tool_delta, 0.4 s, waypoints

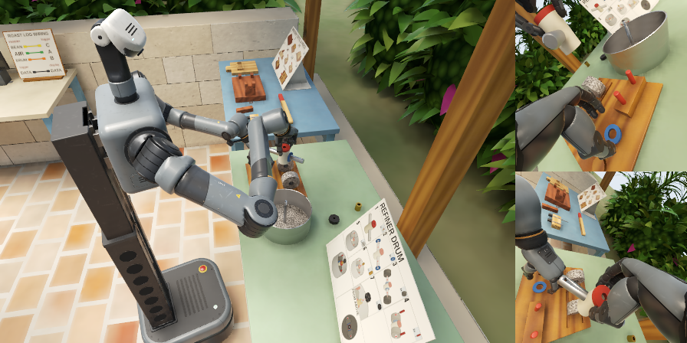R 88 768 972, 0 100 -1, 51 0 86, 35, tips 17 20 124, 26 71 125, 6 72 124, -14 43 56. L -9 941 1062, -1 100 -1, -92 0 40, 57, tips 17 -10 124, 27 -83 125, 6 -83 125, -13 -40 67. Base. Camera 1011, -1 67 74, 100 2 0

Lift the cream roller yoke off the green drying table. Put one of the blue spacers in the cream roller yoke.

R493535489500500533485t504532490i499483495m500485494r500500500 L499501502500499500499t500500500i500500500m500500500r500500500 B500500500
